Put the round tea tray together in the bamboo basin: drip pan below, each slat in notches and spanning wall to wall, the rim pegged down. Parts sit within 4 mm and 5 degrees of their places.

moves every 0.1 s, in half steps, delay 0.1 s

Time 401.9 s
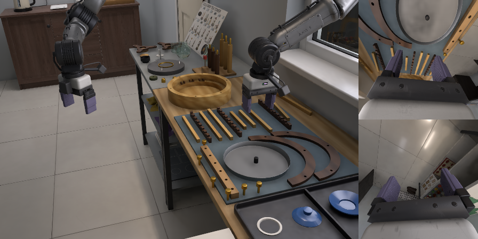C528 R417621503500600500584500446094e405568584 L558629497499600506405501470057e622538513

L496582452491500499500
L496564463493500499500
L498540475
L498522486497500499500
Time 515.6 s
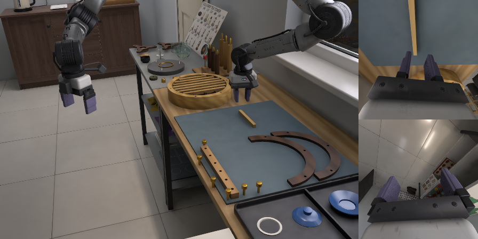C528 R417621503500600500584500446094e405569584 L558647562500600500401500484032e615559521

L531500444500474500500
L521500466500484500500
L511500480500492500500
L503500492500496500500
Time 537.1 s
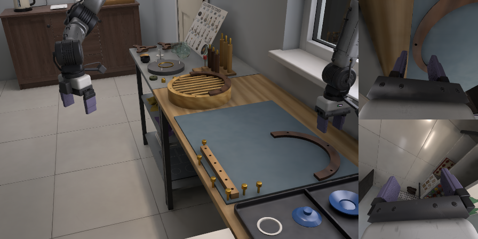C528 R417621503500600500584500446094e405568584 L619647505500600500405500470048e629521514

L501560502e471556481
L500568500
L499560498
L503544501
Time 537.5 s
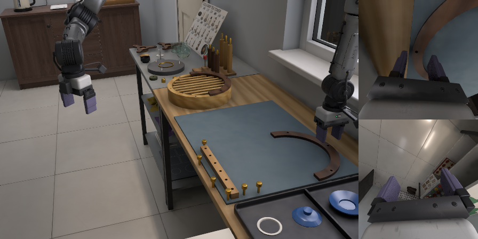C528 R417621503500600500584500446094e405568584 L620660505500600500404500470048e622534511

L502524499
hold
hold
L502498499500500500460
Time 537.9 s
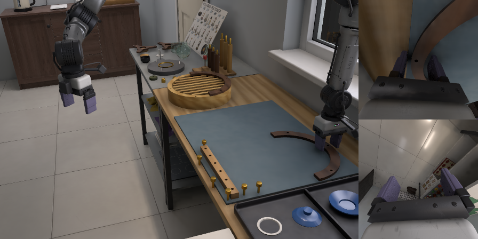C528 R417621503500600500584500446094e405568584 L620665505500600500405500470048e621537511

L503500501500500500460
L500500500500500500460
hold
hold
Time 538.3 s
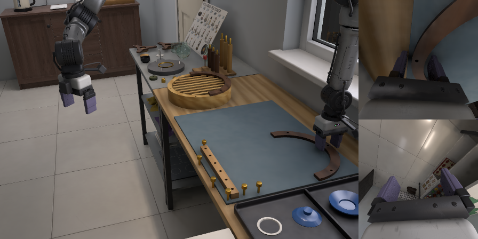C528 R417621503500600500584500446094e405568584 L620665505500600500404500470044e621537511

L500500500500500500460
hold
hold
hold
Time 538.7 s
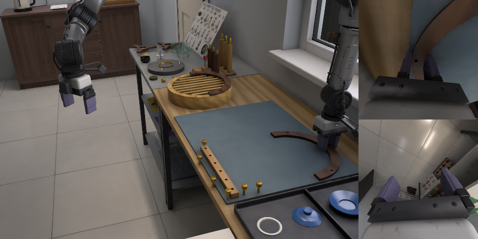C528 R417621503500600500584500446094e405568584 L620665505500600500404500470029e621537511

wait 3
L500478500
L498454501
L494426507500494500500
L483412516500488500500
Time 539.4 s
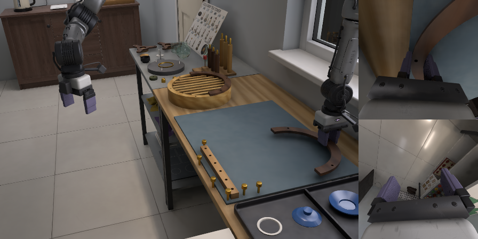C528 R417621503500600500584500446094e405568584 L619656506500600500405501469029e625528512

L464424529500476500500
L448450542501468502500
L440478548501462502500
L440494548500462500500
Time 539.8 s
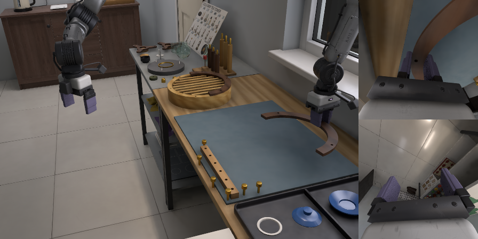C528 R417621503500600500584500446094e405568584 L610644513501600500414501449029e630518515

L440500548500462500500
L440500550501460502500
L442500549501460502500
L442500549500462500500
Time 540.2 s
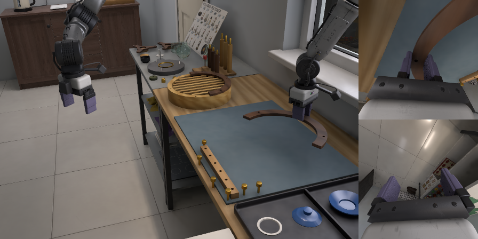C528 R417621503500600500584500446094e405568584 L597644524500600500432500427029e629523515

L442500549500462500500
L440500548500460500500
L441500547500460500500
L441500547500462500500
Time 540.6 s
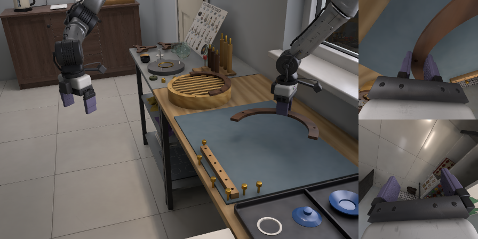C528 R417621503500600500584500446094e405568584 L585644534501600500456500410029e627530515

L442500549501462502500
L442500549500462500500e481548501
L442500549500462500500e477552503
L441500547498462501500e477556507
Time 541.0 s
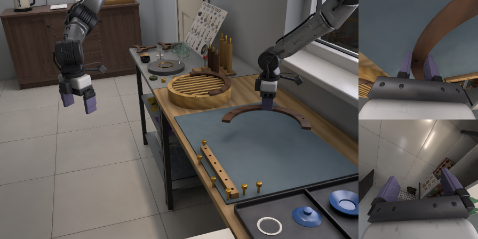C528 R417621503500600500584500446094e405568584 L572644544500600500482500402029e623540515

L441500547500462500500
L441500547500462500500
L441500547500462500500
L442500549500462500500
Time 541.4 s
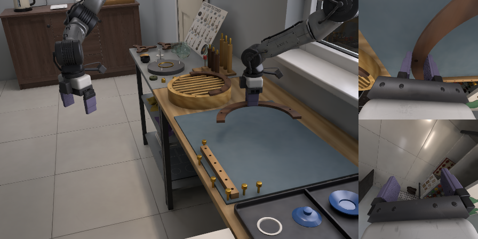C528 R417621503500600500584500446094e405569584 L560644554500600500511500401029e618553519

L440500550500460500500
L442500549500460500500
L441500547500462500500
L441500547498462501500e463560536
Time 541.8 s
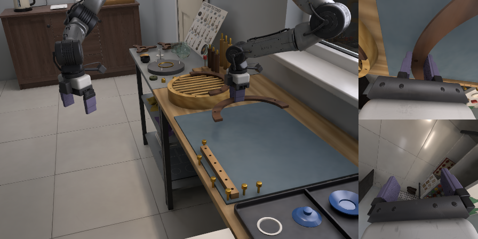C528 R417621503500600500584500446094e405569584 L547644564500600500539500408029e612566526

L441500547498462501500
L441500547500462500500
L442500549500462500500
L442500549500462500500
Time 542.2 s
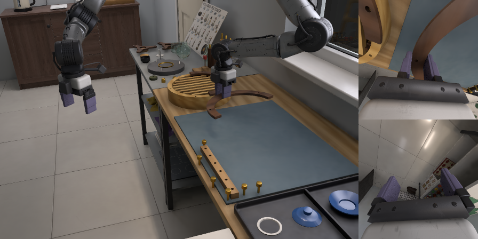C528 R417621503500600500584500446094e405568584 L535644574500600500564500423029e604578536

L442500549500462500500
L441500547500462500500e459544558
L441500547500462500500e455540559
L441500547500462500500e457538565
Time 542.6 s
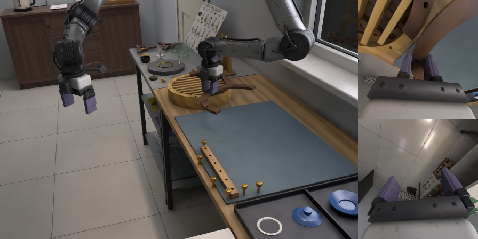C528 R417621503500600500584500446094e405568584 L522644585501600500583500444029e595588548

L442498549501462502500e457534569
L442498549498462501500e455530570
L441500547498462501500e453524571
L441500547500462500500e454520573
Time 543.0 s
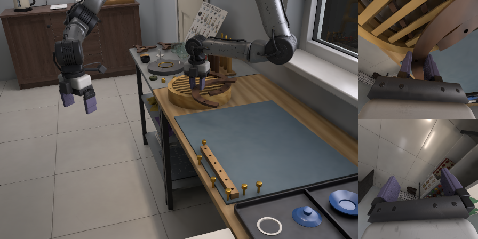C528 R417621503500600500584500446094e405568584 L510644595500600500595500470029e585595563

L442498549500462500500e454516573
L442498549500462500500e451512571
L442500549500462500500e450508570
L441500547500462500500e450504570
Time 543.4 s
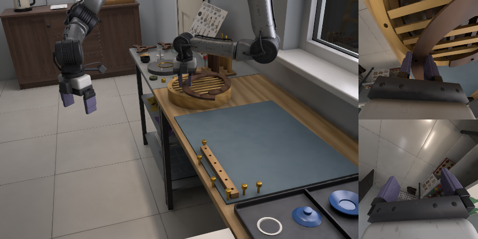C528 R417621503500600500584500446094e405568584 L497644605501600500600499498029e574597579

L443498547501462502500e450498568
L445500546501462502500e453496564
L455510538500470500500e458494551
L468518528500480500500e468496534
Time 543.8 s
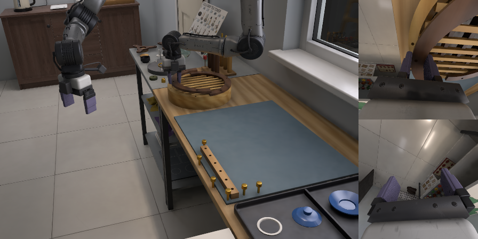C528 R417621503500600500584500446094e405568584 L486645614500600500597500524029e564597592

L484520513500488500500
L495516504
L500510500
hold
